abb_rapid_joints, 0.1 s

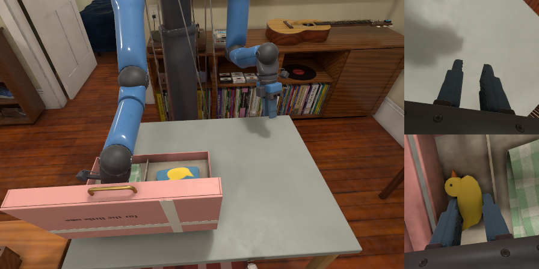R joints 20 30 59 -16 -85 -89, 580 -459 26, -1 -29 -96, -94 33 -9, 31. L joints -9 -6 124 -3 -98 -82, 451 170 112, 34 0 -94, 94 1 34, 26. Torso joints 687. Base. Camera 1011 -337 662, -68 27 -68, 39 92 -2
T_ROB_R: MoveAbsJ [19.6,30.5,59.4,-16.2,-85.0,-89.1], vmax, fine, tool0;
T_ROB_R: g_MoveTo 31.0;
T_ROB_L: MoveAbsJ [-8.9,-5.8,123.6,-3.3,-97.8,-81.7], vmax, fine, tool0;
T_ROB_L: g_MoveTo 26.1;
Set_torso [687.0];
Set_base [0.0,0.0,0.0];

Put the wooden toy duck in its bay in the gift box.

T_ROB_R: MoveAbsJ [19.7,30.6,59.1,-15.8,-84.9,-89.2], vmax, fine, tool0;
T_ROB_R: g_MoveTo 28.0;
Set_base [-0.1,-0.1,0.0];
